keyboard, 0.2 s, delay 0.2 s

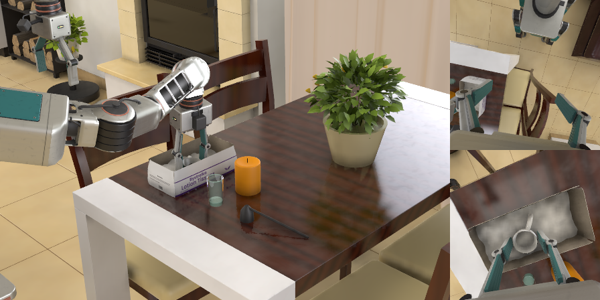R -119 916 1818, -4 100 7, 83 0 56, 63. L -465 680 1877, 0 100 0, -69 0 73, 144. Camera 967, -1 43 90, 100 3 0

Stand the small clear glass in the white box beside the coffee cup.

R> r28 x1
